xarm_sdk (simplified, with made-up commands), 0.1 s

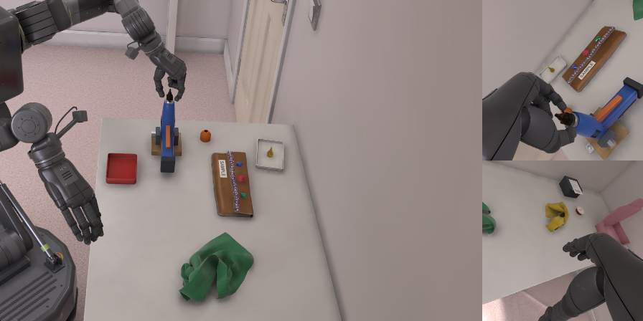R 603 -120 302, 0 0 -100, 100 0 0, 96, tips 15 -12 123, 21 106 124, 4 106 125, -13 107 122, -28 104 102. L 340 431 195, -1 0 -100, -90 -43 1, 15, tips 15 -26 124, 15 -69 125, 6 -43 69, -10 -41 62, -22 -40 56. Base. Camera 1341 -701 1316, -40 63 -66, 77 63 13
right.set_servo_cartesian([602.8, -119.8, 301.8, -179.8, 0.1, 90.0])
right.set_gripper_position(850)
right.move_thumb(15.0, -12.0, 123.1)
right.move_index(21.1, 105.6, 124.2)
right.move_middle(4.0, 106.3, 125.3)
right.move_ring(-12.5, 106.7, 121.6)
right.move_little(-28.2, 104.3, 102.2)
left.set_servo_cartesian([340.0, 431.1, 194.9, 179.6, 0.1, -64.3])
left.set_gripper_position(136)
left.move_thumb(15.2, -25.8, 124.2)
left.move_index(15.3, -69.1, 125.5)
left.move_middle(6.2, -43.2, 69.0)
left.move_ring(-10.1, -40.7, 61.5)
left.move_little(-21.7, -39.8, 55.7)
base.move(0.0, 0.0, 0.0)

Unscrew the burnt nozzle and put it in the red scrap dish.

right.set_servo_cartesian([602.8, -120.1, 302.0, -179.9, 0.1, 90.0])
left.set_servo_cartesian([339.7, 431.2, 195.8, 179.8, 0.2, -92.7])
left.set_gripper_position(135)
left.move_thumb(15.5, -26.0, 124.2)
left.move_index(15.2, -68.3, 125.6)
left.move_middle(6.2, -43.4, 70.5)
left.move_ring(-10.1, -40.7, 63.1)
left.move_little(-21.1, -39.5, 57.3)
base.move(-0.1, -0.1, 0.0)
